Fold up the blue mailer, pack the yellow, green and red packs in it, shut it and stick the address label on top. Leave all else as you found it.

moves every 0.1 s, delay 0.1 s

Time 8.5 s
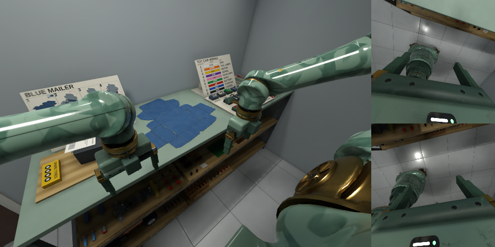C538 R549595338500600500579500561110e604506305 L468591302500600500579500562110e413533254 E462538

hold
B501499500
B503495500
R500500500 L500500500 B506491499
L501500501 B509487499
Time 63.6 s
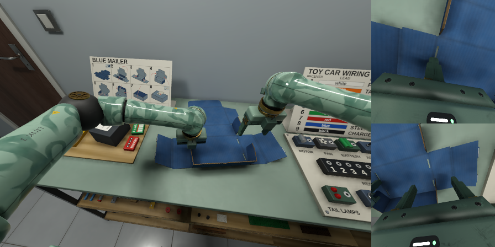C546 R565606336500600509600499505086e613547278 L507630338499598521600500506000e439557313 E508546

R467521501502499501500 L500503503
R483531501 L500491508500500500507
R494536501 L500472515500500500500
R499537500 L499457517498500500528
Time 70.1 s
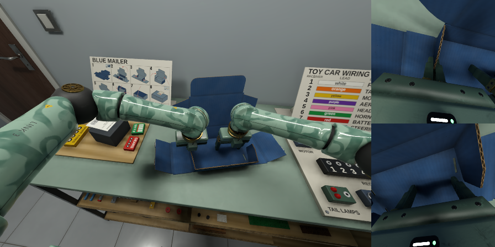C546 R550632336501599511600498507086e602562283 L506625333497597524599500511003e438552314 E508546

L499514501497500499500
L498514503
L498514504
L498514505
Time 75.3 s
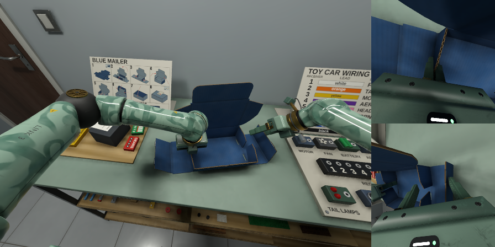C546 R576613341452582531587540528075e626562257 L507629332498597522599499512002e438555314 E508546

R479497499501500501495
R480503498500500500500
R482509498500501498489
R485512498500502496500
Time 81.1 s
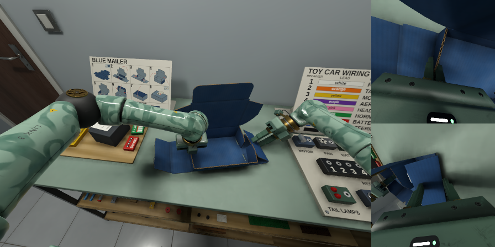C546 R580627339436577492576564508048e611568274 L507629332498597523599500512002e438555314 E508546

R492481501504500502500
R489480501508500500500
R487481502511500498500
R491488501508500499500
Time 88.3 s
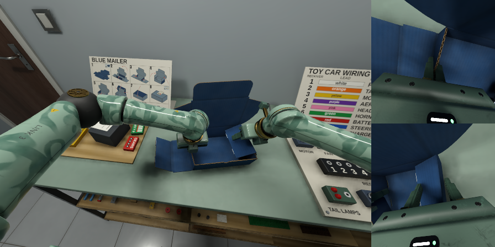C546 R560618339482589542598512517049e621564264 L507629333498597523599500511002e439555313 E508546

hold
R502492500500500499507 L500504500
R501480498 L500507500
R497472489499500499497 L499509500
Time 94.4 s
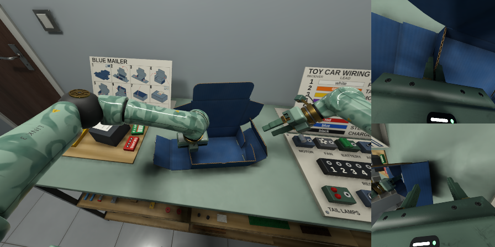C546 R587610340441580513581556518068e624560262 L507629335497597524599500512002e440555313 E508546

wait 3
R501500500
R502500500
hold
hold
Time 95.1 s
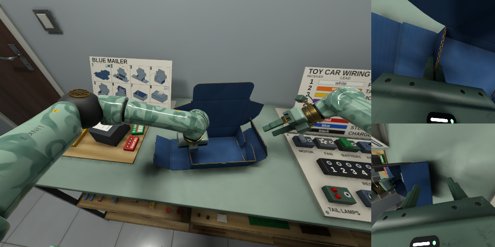C546 R587610340441580513581556518068e624560262 L507629335497597524599500512002e440555313 E508546

hold
R486498499502500501500e502497498
R472496499504500502500
R469498499505500503500
R470501500506499504500
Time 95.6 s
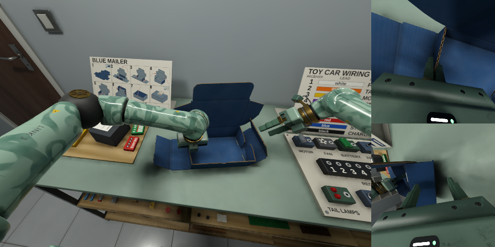C546 R580609340440578516580557520068e625560260 L508629335497597525599500512002e440556314 E508546

R471501500507499504500
R472502500507499504500
R474503500507499503500
R477504500506500501500
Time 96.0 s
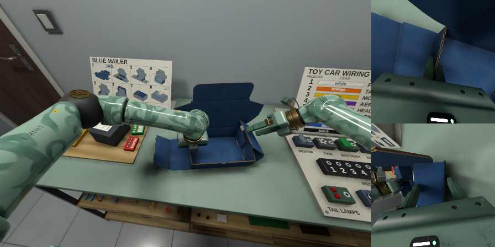C546 R568610340436574522576559526068e625563259 L507629335497597525599500512002e440555314 E508546

R482504500505501500500
R486505500505501499500
R490504500503501498500
R493503499
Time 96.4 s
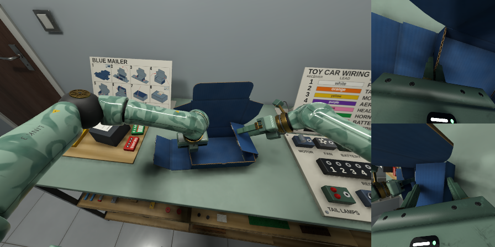C546 R560612340436572529577556531069e624566258 L507629335497597525599500512002e440555313 E508546

R496502500500500499500
R498502500
hold
hold
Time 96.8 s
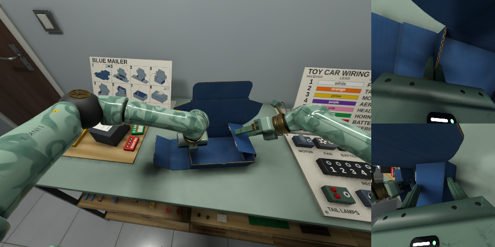C546 R559612340438573530578554531069e624566259 L507629335497597525599500512002e439555314 E508546

R497504499499501498500
R496506499499502495496
R495508498500503492500
R496509498500505489490
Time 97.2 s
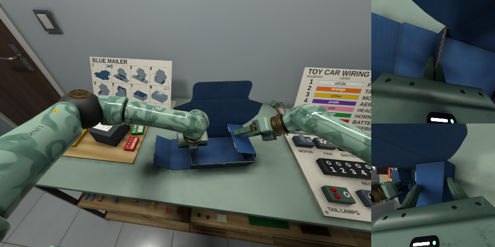C546 R559614340445577533584547528065e624564259 L507629335497597525599500512002e439555313 E508546

R497511497499506488500
R498512497499506487493
R499513497499506487500
R498514497499505488493e494497511
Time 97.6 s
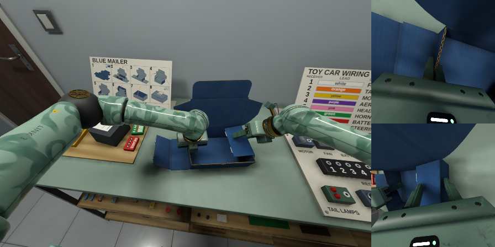C546 R559616339465585539594529520053e623562262 L507629335497597525599500512002e439556314 E508546

R500516497499505488500 L500511498
R501518498499504489500
R501519498498503492500
R501520498497501495500
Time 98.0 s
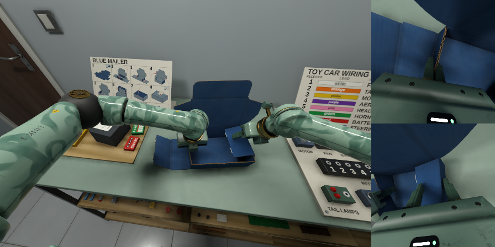C546 R559616339477587543597519514049e622560265 L507629336497597525599500511002e440556314 E508546

R501520499497500496507
hold
hold
hold
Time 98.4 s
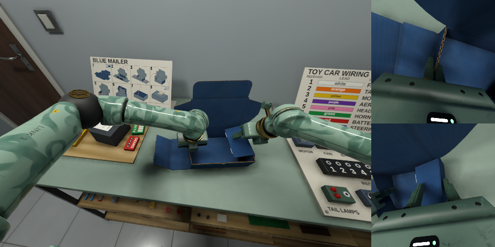C546 R560616339478588543597518514049e622560265 L507629336497597525599500511002e440556314 E508546

hold
R500514499496498501510
R499509500496496506509
R498503500498495507500
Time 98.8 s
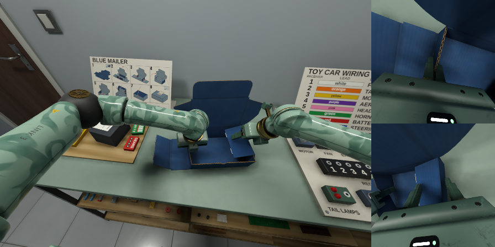C546 R559617338474588541596521515059e622560264 L507629335497597525599500512002e439555314 E508546

R499498501499495507500
R501497502499497504500
hold
hold
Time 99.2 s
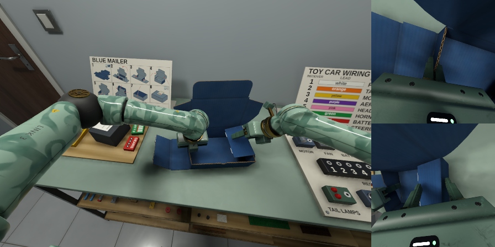C546 R559616338464585538593530520058e623561262 L507629335497597525599500511002e439555314 E508546

hold
L500505498499501500522
L500498497498501500524
L499483495493503499500
L498466493488504499500
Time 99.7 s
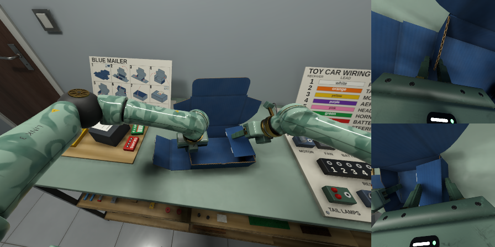C546 R559616338465586538593530520058e623561262 L507629334497597523599500511026e439555313 E508546

L497460490487503499500
L498462489488502499504
L498470490490501500500
L498479493493504500517
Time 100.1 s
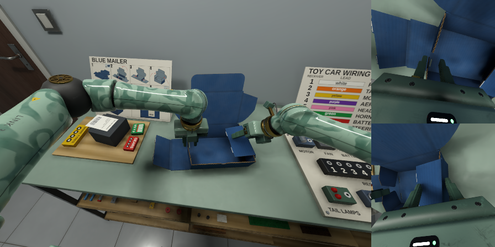C546 R559616338465586538593530520058e623561262 L506613330500600506600500506030e436546314 E508546

L498489496496522500500
L499497499498541500518
L500500500500549500500
L500500500500551500517
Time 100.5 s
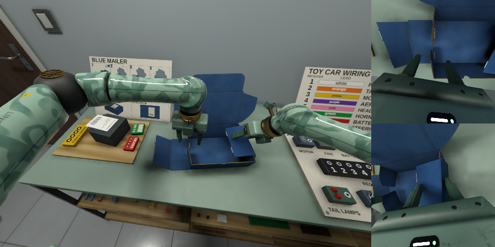C546 R559616338465586538593530520058e623561262 L506608328500600499596499473065e434545314 E508546

L500500499500551500500
L500500499500551500518e501517498
L500500500501551500500
L500501500501547500500
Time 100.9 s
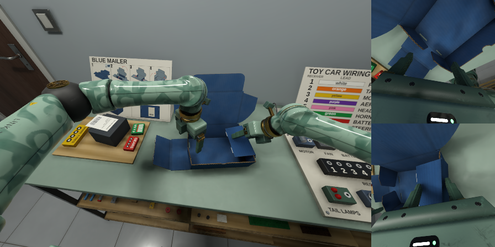C546 R559616338465586538593530520058e623561262 L506607328500600499549499413100e434551313 E508546

L500501500500529500500
L500500499
hold
hold
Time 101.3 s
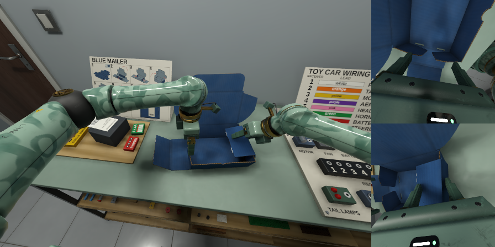C546 R559616338465586538593530520058e623561262 L506608328500600499506499400100e435555313 E508546

L500500500
hold
L499502501
L498507504
L498509505
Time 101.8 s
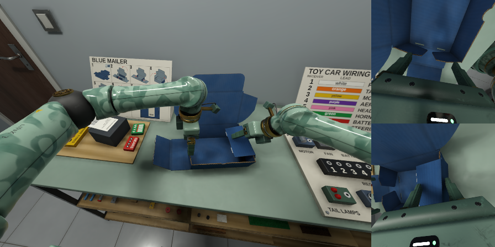C546 R559616338464586538593530520058e623561262 L505609329500600499506499400100e434556313 E508546

L499508503
L500506500
L500506499
L500506499500501500494
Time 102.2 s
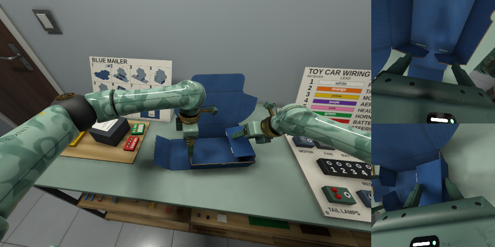C546 R559616338465586538593530520058e623561262 L505612330500600499506499400100e435557313 E508546

L499507499
L499508499499500500483
L499509499
L500509499499500500488
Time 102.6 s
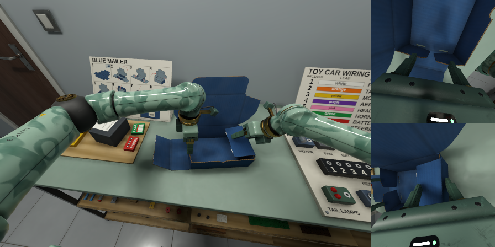C546 R559616338465586538593530520058e623561262 L505613330500600500506500400081e434558313 E508546

L500510499
L499510499499500501492
L499511499
hold
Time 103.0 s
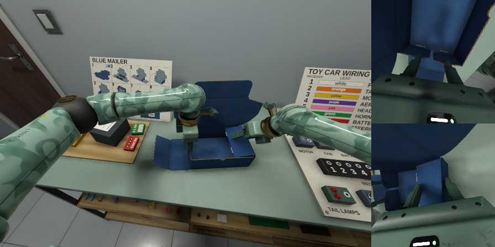C546 R559616338465586538593530520058e623561262 L505614330500600500506500400059e435559312 E508546

L499510499
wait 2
R500506498500502496495 L499510499499500500497
R500510497500504492488
R501510498500505491500
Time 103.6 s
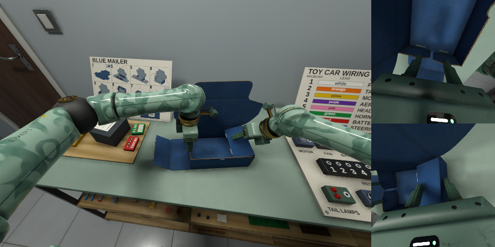C546 R560618338470587539595525518047e623561263 L505614330500600500506500400054e435559313 E508546

R500511498500504491490
R502511499500504491500
R501511498499504492490
R503511499499504493490 L500509499500500500503
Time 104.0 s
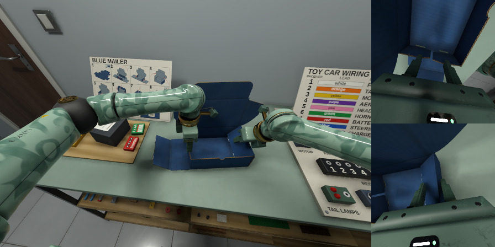C546 R561621338486590542599510511029e621562265 L505614331500600500506500400054e435559313 E508546

R502512499499503494490
R505510500499502495490
R506511500499502497490 L499509499
R505509500499501499490
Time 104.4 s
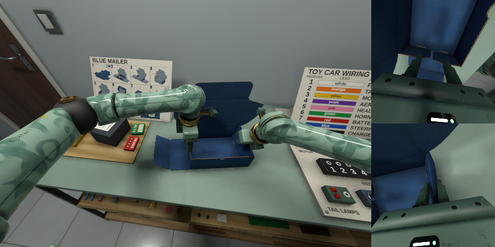C546 R563623338496590543600501507017e619562268 L506614331501600500506500400055e435559313 E508546

R503507500499500500492
R502506500499500500494 L499509499499500501500
R501505500499500500495
R501505500499500500495
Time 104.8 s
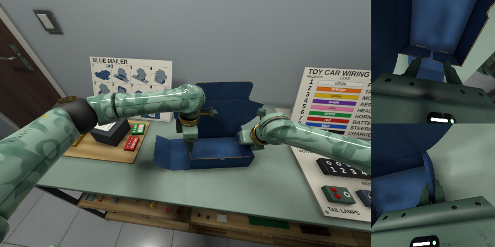C546 R564624337497590543600500506009e619562267 L505614331500600500505500400055e435559313 E508546

R500505500499500500495
hold
L500509499
hold
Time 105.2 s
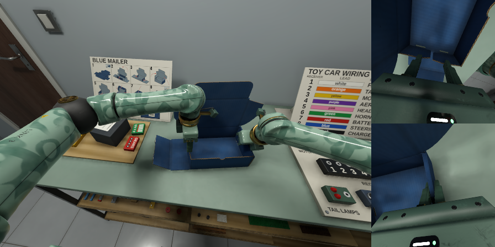C546 R564624337499590543600499505008e619562268 L505614331500600500505500400055e435559313 E508546

hold
hold
hold
hold
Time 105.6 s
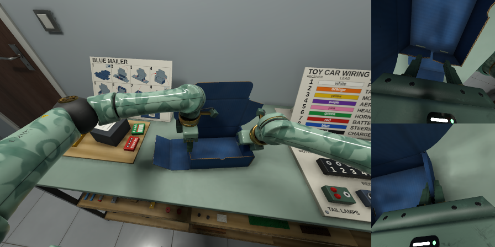C546 R564624337499590543600498505008e619562268 L505614331500600500505500400055e435559313 E508546

hold
R500509500498499502509
R500514500
R500517500499499502509
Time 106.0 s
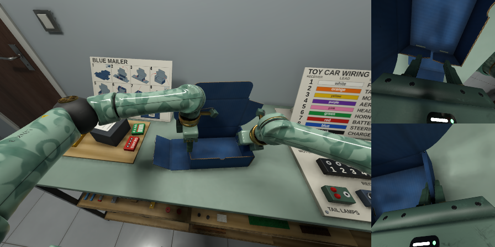C546 R564625338498591542600500506010e619563268 L505614331500600500505500400055e435559313 E508546

R500518500
R500515500499500500509
R500514500
R500511500
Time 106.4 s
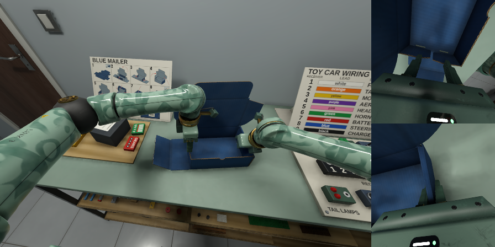C546 R564630337497591542600500506011e618565267 L505614331500600500505500400056e435559313 E508546

R500511500
R500511501
R500511501
R500511501501500501500
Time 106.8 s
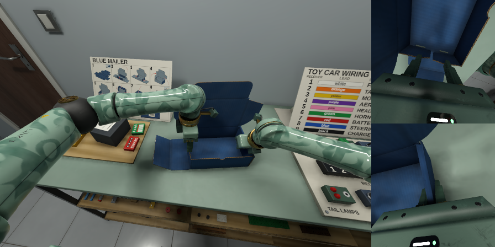C546 R564631337498591541600500506011e618566268 L505614331500600500505500400056e435559313 E508546

hold
hold
R500511501 L500502499
L498494499499498500491
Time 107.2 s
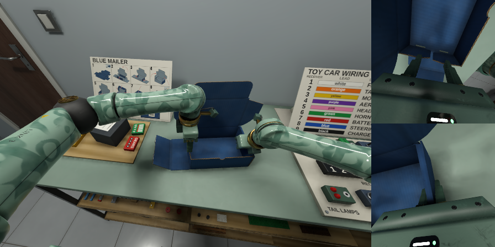C546 R564631337498591541600500506011e618566268 L505614331500600500506500400057e435559313 E508546

R500511501 L490486495499492500500
L481482492500485500492
L475487494500481500500
L474495498499481500493
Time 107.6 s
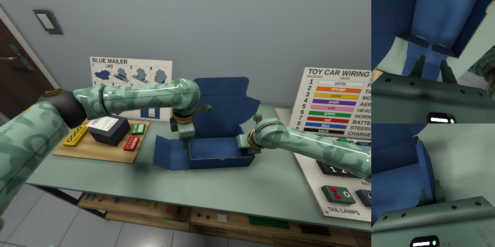C546 R564631337497591541600500506011e618566268 L500608328500600500521500402039e430555313 E508546

L474498499499481501500
L473499498499481501492
L473499499500481500500e474498492
L474500499500481500494
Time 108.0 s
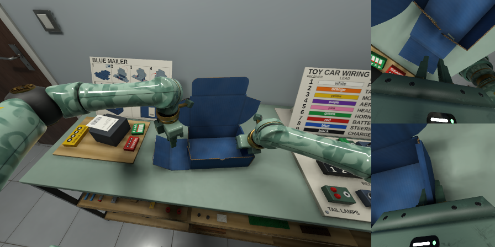C546 R564631337497591541600500506011e618566268 L487607327500600500549500413024e418551311 E508546

L475501500499482500500
L477503502499482499496
L478505504499481499500
L479505504499481498496
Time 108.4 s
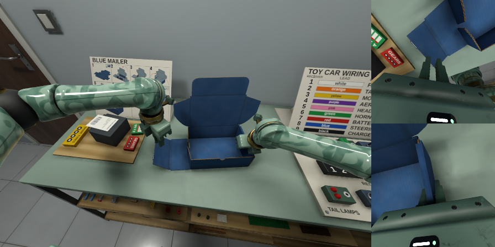C546 R564631337497591541600500506011e618566268 L477607327501600500572499430014e407550307 E508546

L481506505499482498500
L482507506499482498500
L483509506499481497500
L486511506499481497500
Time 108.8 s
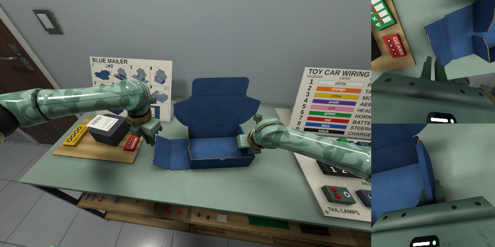C546 R564631337497591541600500506011e618566268 L468610329505600499588495454010e399550302 E508546

L490513505499482497500
L493515505498482496503
L495517505498482496500
L497517505498483496494
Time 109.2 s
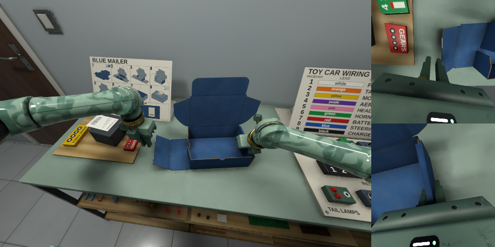C546 R564631337497591540600500506011e618566268 L463616331511599499598489481013e394553298 E508546

L499517504498483495500
R500509502 L499516504499485496500
L499510503499491498500
L500503501
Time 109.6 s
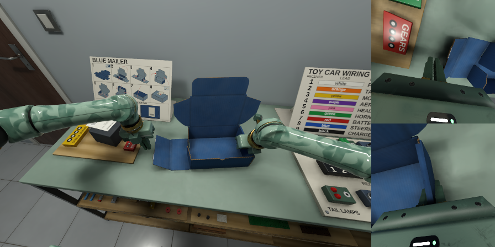C546 R564631337497591540600500506011e618566268 L463623332517599500598483505005e392557295 E508546

hold
hold
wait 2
L508501502501500494505
L516501503501499488515
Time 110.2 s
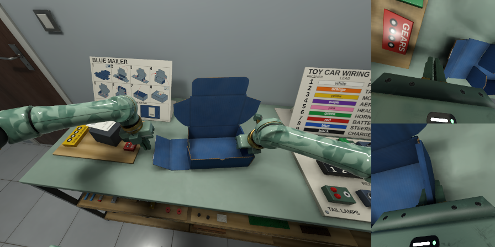C546 R564631337497591540600500506011e618566268 L463623332518598500598482505005e392557295 E508546

L519499503501499486500
L519497503501500486506
L521496502501500487500
L522497502501500487515
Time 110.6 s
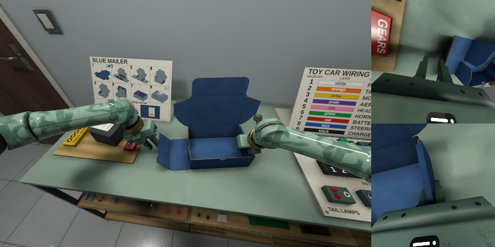C546 R564631337497591540600500506011e618566268 L471622333538592502592462506025e390560293 E508546

L522499502501500486500
L521502502500500486507
L521504502500500486500
L522506502501500486500
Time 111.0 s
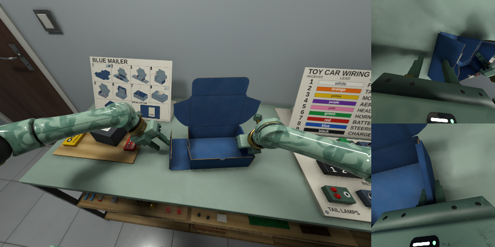C546 R564631337497591540600500506011e618566268 L481622334556583503582444505047e391565291 E508546

L519511502501500491500
L517514501
L517510501
L516503501
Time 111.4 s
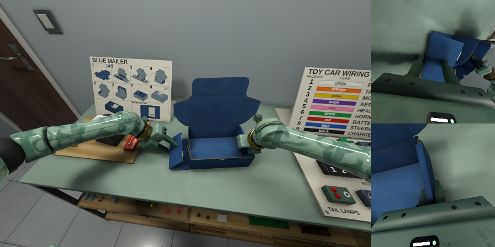C546 R564631337497591540600500506011e618566268 L489626334565576504576435505047e395571292 E508546

L512497502
L510492502500500500503
L509486501502500499500
L509482502504500499500
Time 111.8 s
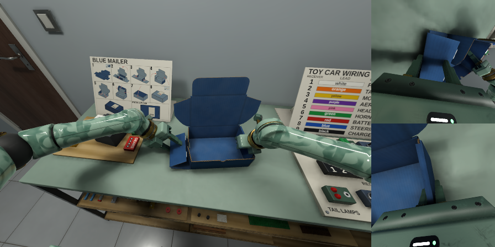C546 R564631337497591540600500506011e618565268 L493623334564576505576436504051e396570294 E508546

L512481503508500501500
L515482503511500505503
R500509501 L518484503512499509500
L519487504512498512494
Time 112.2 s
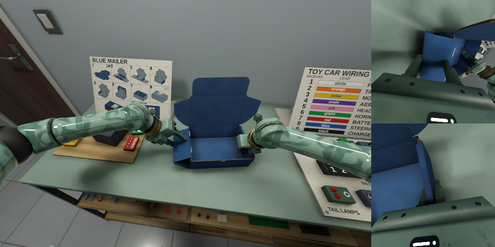C546 R564631337497591540600500506011e618566268 L497616335560579514580440497055e398568296 E508546

L519490504513498513500
L519493504514497512500
L520499503513497510504
L520504503511497509500
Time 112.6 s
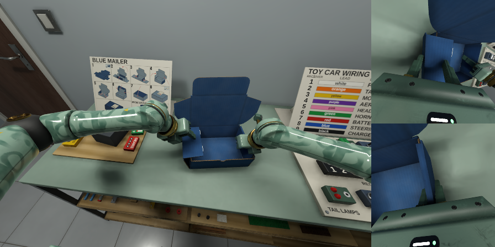C546 R564631337498591540600500506011e618565268 L507612336543583535590458489053e412566305 E508546

L514509502506496511497
L506514500501494514491
L501515499499493515500
L500517499499494514490
